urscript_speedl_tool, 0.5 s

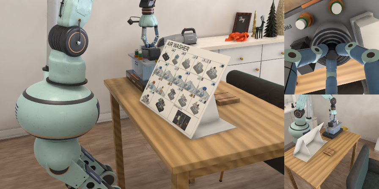R 21 285 1558, -1 100 0, 55 1 84, 14, tips 0 -15 146, 14 8 146, -13 7 146. Base. Camera 496, -1 34 94, 100 4 0

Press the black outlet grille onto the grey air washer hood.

speedl(in_tool([0.000, 0.000, 0.028, 0.00, 0.00, 0.00]), a=5)
rq_move(254)
set_thumb([0.000, 0.005, -0.002])
set_index([-0.006, -0.002, -0.003])
set_middle([0.005, 0.000, -0.003])
set_base([0.000, 0.000, 0.000])
